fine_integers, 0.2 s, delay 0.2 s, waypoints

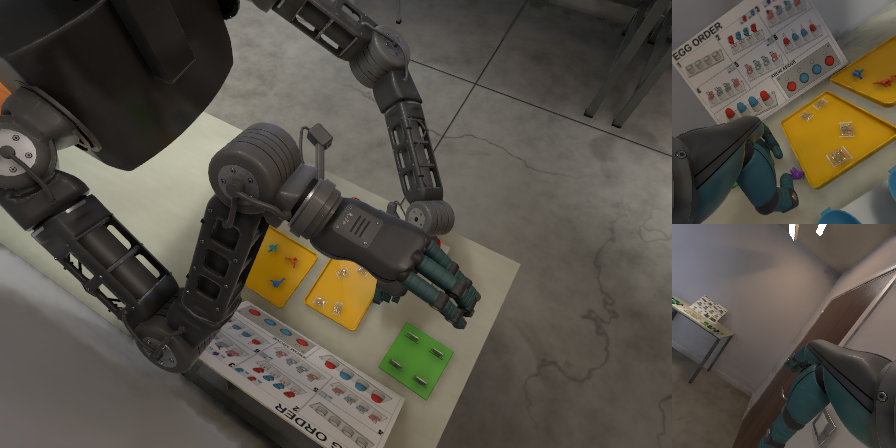R 587 -119 521, 50 1 -87, 87 0 50, 96, tips 15 -12 123, 21 106 124, 4 106 125, -13 107 122. L 492 10 32, -5 0 -100, 1 100 0, 14, tips 18 -27 107, 17 -68 107, 7 -44 74, -10 -40 66. Base. Camera 620 -289 995, -29 35 -89, 84 53 -7
58677,-11899,52134,19252,19353,5207,9600,1496,-1205,12306,2110,10567,12423,396,10634,12532,-1254,10670,12162,49236,1027,3169,-232,-30892,26,1389,1766,-2665,10672,1721,-6752,10734,660,-4357,7410,-995,-4014,6628,0,0,0

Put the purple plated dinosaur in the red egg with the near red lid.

58630,-11848,52157,19249,19354,5207,9600,1492,-1200,12307,2112,10562,12425,393,10631,12533,-1256,10666,12164,48779,1197,3096,-2409,-30830,-34,1458,1757,-2661,10661,1706,-6757,10727,657,-4356,7418,-997,-4013,6639,-6,-5,-1
